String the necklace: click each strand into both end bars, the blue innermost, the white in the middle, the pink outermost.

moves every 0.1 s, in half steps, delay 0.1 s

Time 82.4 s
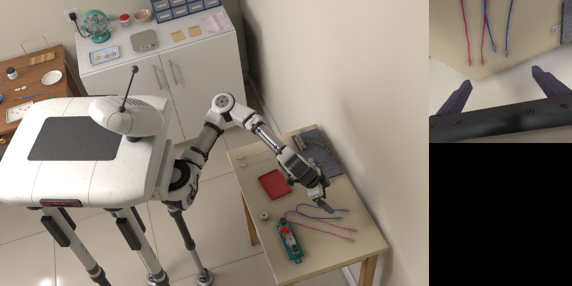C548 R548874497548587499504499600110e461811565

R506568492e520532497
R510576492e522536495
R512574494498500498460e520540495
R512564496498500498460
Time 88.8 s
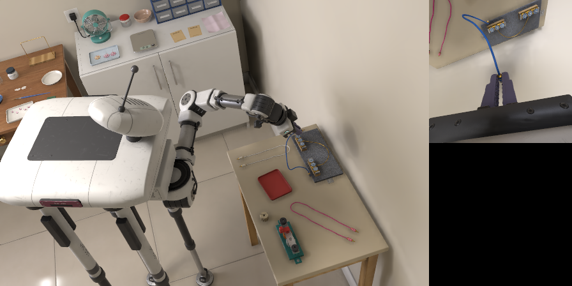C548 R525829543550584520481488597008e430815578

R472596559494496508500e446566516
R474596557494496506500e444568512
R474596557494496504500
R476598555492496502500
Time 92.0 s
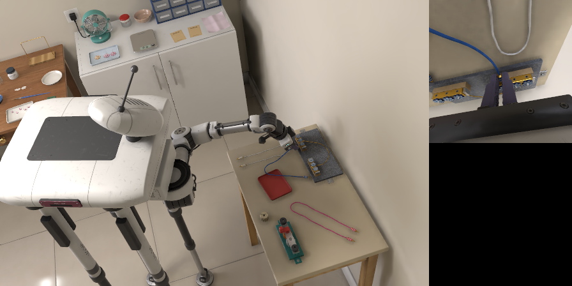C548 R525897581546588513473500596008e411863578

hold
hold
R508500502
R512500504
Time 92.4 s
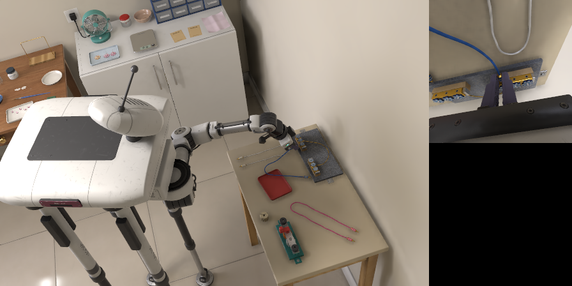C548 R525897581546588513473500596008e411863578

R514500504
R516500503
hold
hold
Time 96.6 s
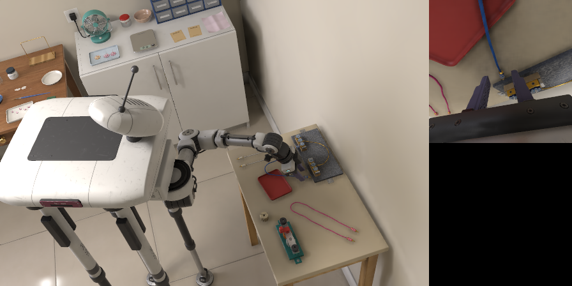C548 R528900546547588495512499599040e417866577

R506506500500498500500
R506506500e502500500
R506508502500496498500e502498500
R506508502
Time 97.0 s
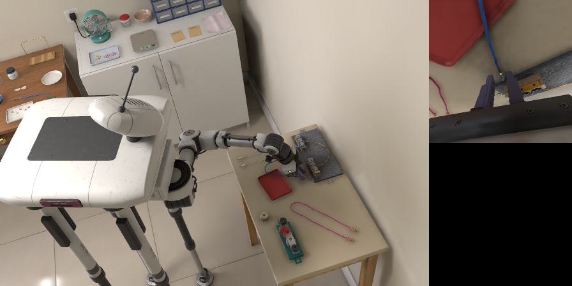C548 R530901546547588495511500599022e418867577

R504508502
R506508500
R506508498
R506508498
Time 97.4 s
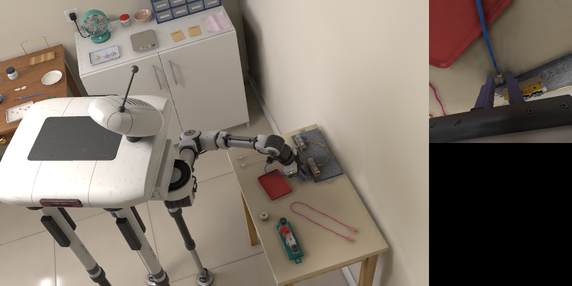C548 R531903546548588496509500600022e419867577

R506508500
R500500500
hold
hold
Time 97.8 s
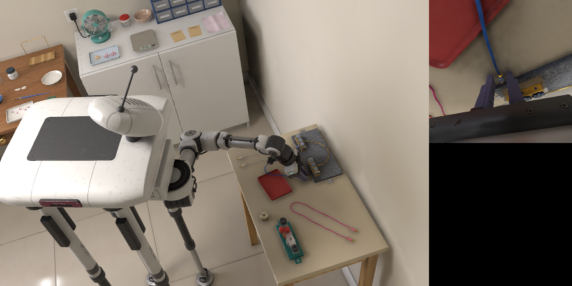C548 R531904546548588496509500600022e419867577

hold
hold
hold
R500500500500500500478
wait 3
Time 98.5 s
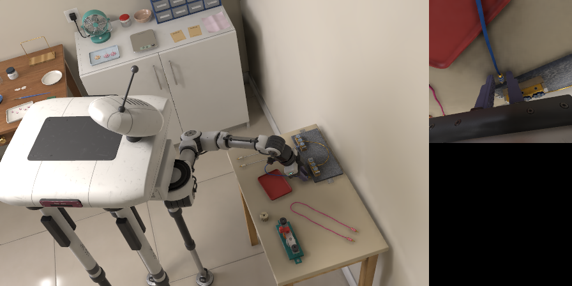C548 R531904546548588496509500600022e419867577

hold
hold
R498492502
R496480504
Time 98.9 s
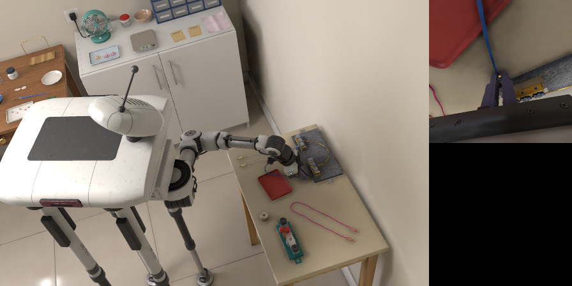C548 R531903546548588496509500600008e419867577

R490468510500490502500
R483462519504474502500
R477468529504462502500
R471480539500458500500
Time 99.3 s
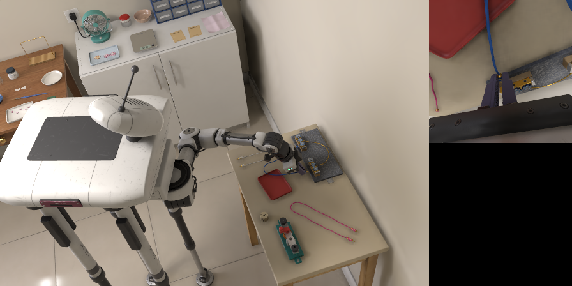C548 R528897549547588503497498600008e419865578

R479494541496464498500e480500501
R499504530496476498500
R515508518500488500500
R520508509
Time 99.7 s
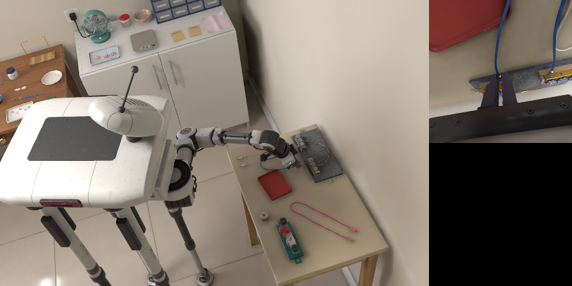C548 R526896556546588512474500597008e416864578

R516504505500498500500
R508502502
hold
R500500500
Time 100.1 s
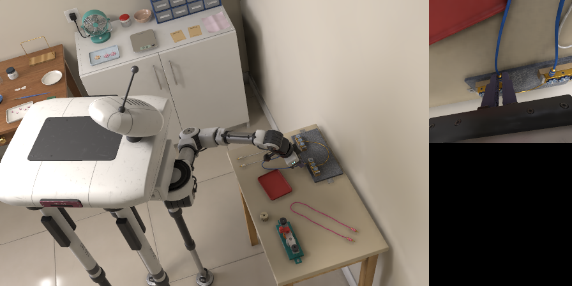C548 R529896557546588513473500596008e419865578

hold
R502500502
R508502504
R512502504
R510500502
R508500502
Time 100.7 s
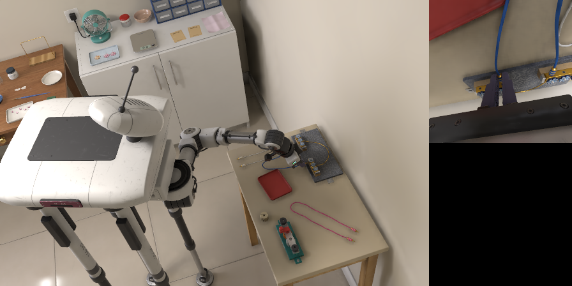C548 R530897558545588513473500596008e420865578

R508500502
R508500502500500498500
R508500502
hold
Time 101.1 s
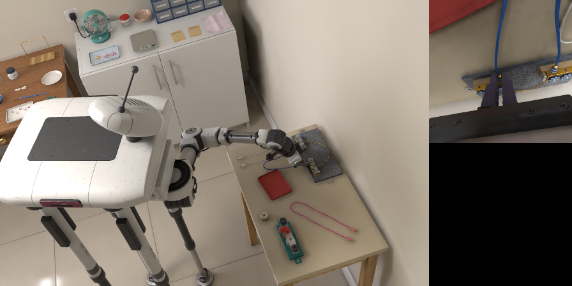C548 R531897558545588513473500596008e421865578

R506500502
hold
hold
R508500502
R512500504
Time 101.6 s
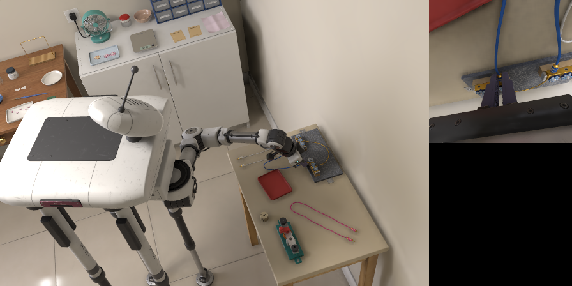C548 R532897558546588512473500596008e421865577

R514500504
R516500503
R510500504502500498500
hold
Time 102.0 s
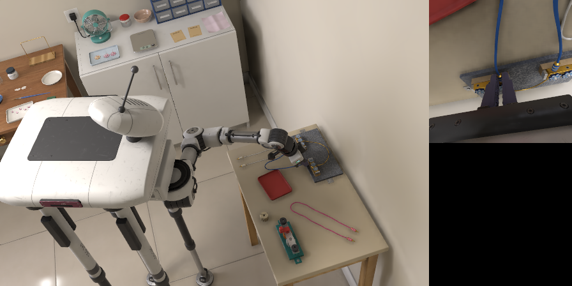C548 R533897559545588512473500596008e423864577

R502500500
R498500500
hold
R498498498
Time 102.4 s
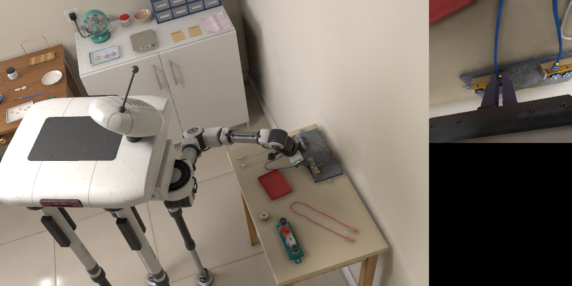C548 R533897559546588513473500596008e422865577

hold
hold
R500500500
hold
hold
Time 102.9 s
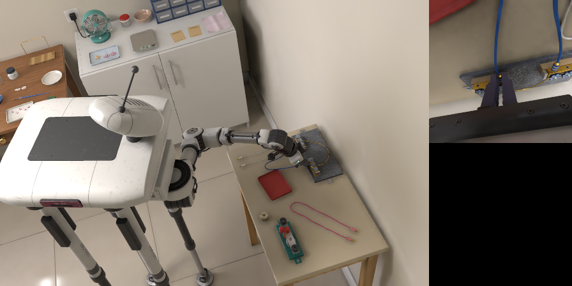C548 R533897559546588513473500596008e422865577

hold
R500500500500500500510
R500500500500500500506
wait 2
R496494498
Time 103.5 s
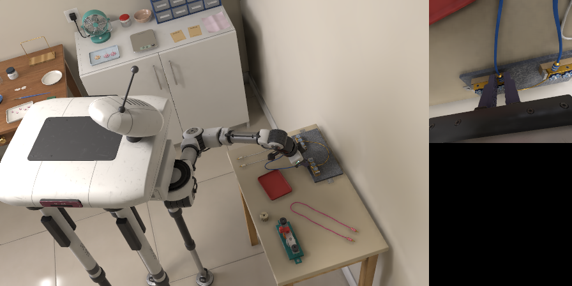C548 R533897559546588513473500596014e422865577

R488480496
R480470497502506502526
R476470499512520506500
R476474501522532509500
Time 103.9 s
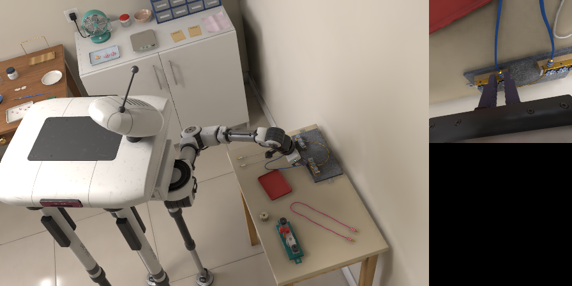C548 R530892558546588513477498597014e421863578

R478478501528542513500
R478484503532550515500e492444512
R478486505533552517500
R476488507533550517500
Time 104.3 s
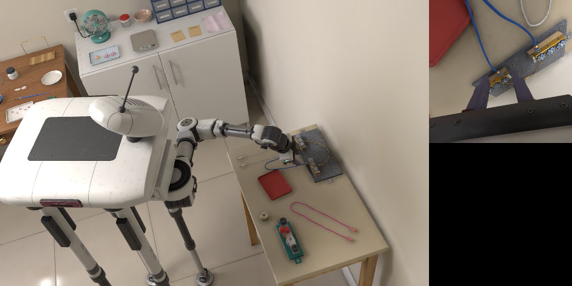C548 R525888558542589518511475596040e419854581

R476488507532552515500
R476490507531552517500
R476492507531552517500e480452505
R474494507529554517500
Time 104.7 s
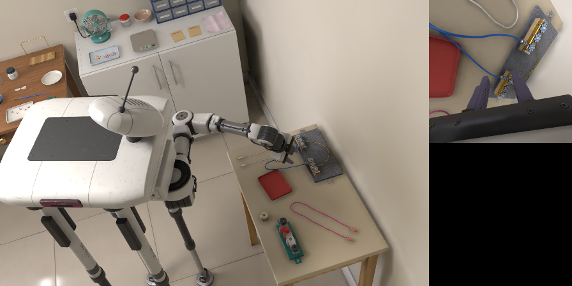C548 R520886560539589524549458576040e415844582

R474494509527554517500
R474494509525554517500
R474494511525554519500
R474494509523556521500e480460497
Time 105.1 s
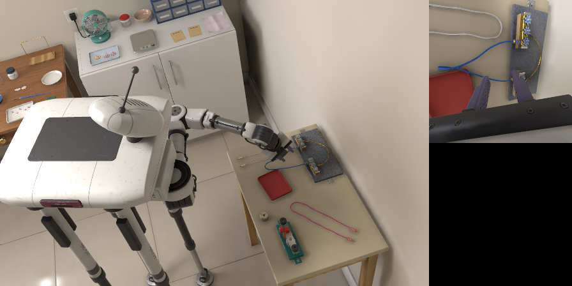C548 R514885562538589526579454541040e410836582

R474496509521556521500e476462497
R474496509519556523500e478464497
R474498509517556523500e484468495
R476496509515554524500
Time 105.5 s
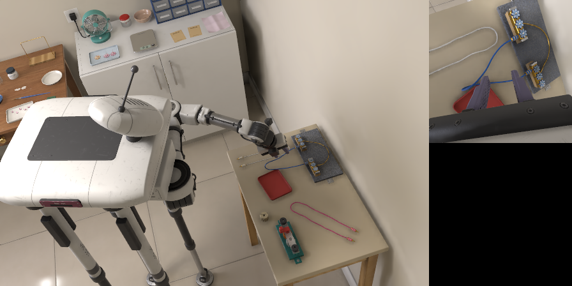C548 R509884563534591525594466497040e405828581

R476496509515552524500
R478496509513546520500
R480498509511538516500
R482498507508530512500
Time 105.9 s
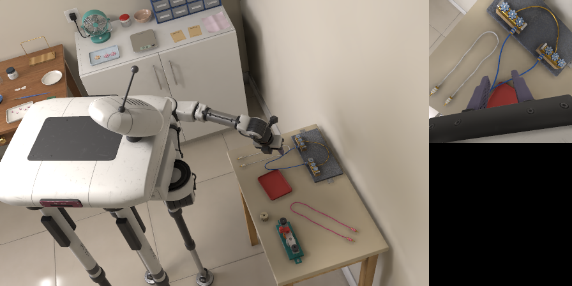C548 R504883565528593523590482460040e403822580

R484498505504518508500
R486498504502508504500
R492500504
hold
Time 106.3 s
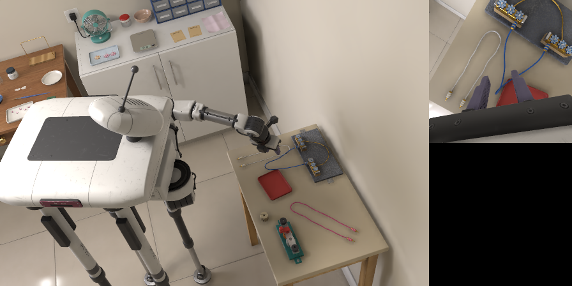C548 R501883566526594523585488449040e400820580

hold
hold
B497500500
B487500500
B471500500
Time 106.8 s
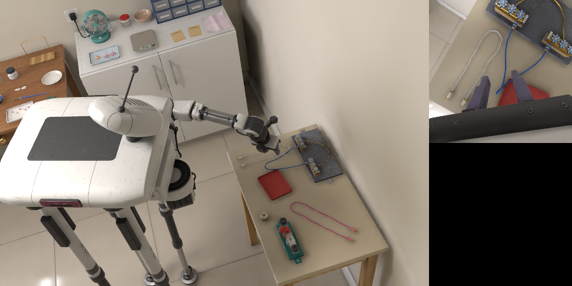C548 R500883567526594523586489449040e399821580

B457500500
B450500500
B452500500
B462500499
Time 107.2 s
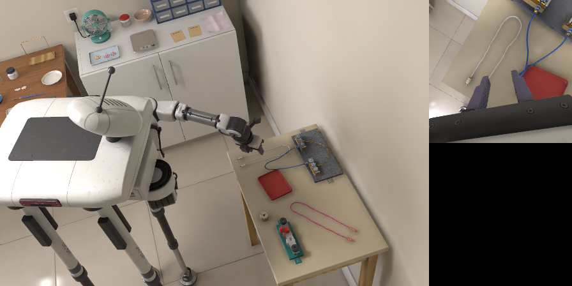C548 R481883569526594523586488450040e383820582

B478500499
hold
hold
hold
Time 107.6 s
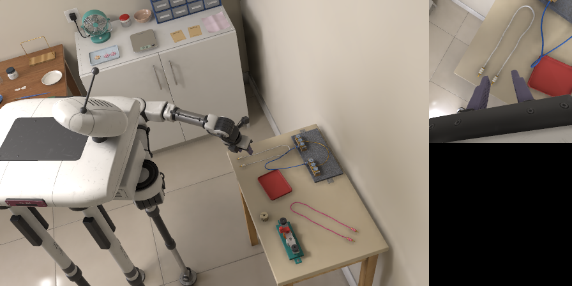C548 R473883570526594522585488449040e372821583

hold
hold
hold
R498510500500510508500
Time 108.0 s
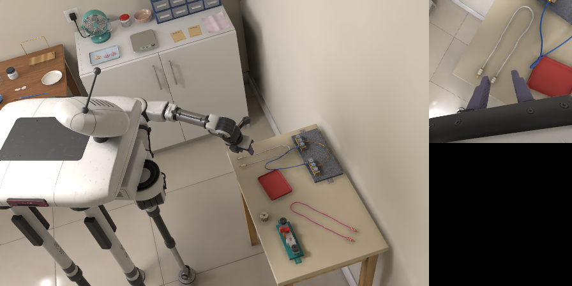C548 R474883570526594522585488449040e373821583

R494518500498522514500
R492526498499534520500
R490534498499544526500
R488538498495552530500
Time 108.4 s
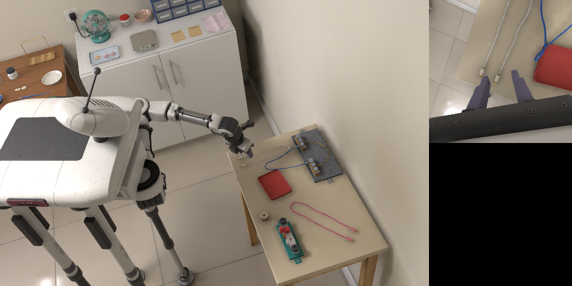C548 R473887569519597518575498434040e375821583

R490540498489554530500
R490536500485548532500e542510505
R492532498481542533500e546510505
R496524498481534527500e546510503
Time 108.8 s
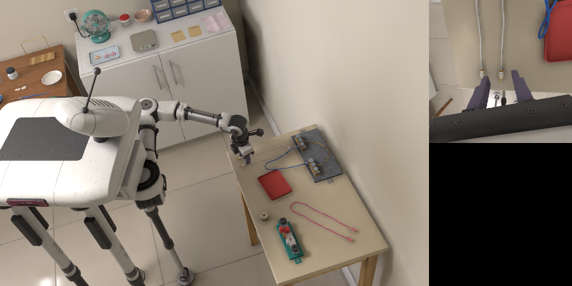C548 R470895569500600505545505411040e382823584

R496522498485526520500e532516503
R496518500490516512500e522512501
R496518500496508506500e506512502
R498512500e504506500
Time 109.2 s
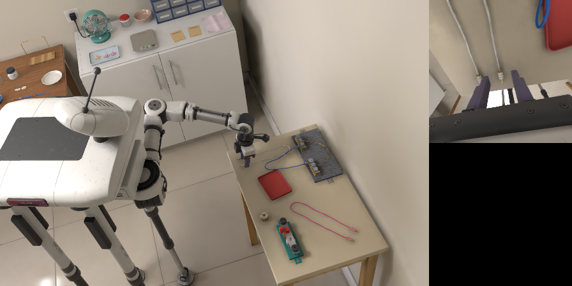C548 R469900569487599496529500404040e389826585

hold
hold
hold
R500500500500500500482
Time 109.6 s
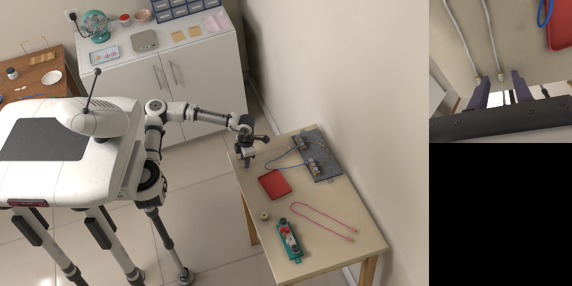C548 R469901569486599497528501404040e390827585

R500504500
R500506500500502500500
R500506500
R500506500500502498500
R500506500500504498500
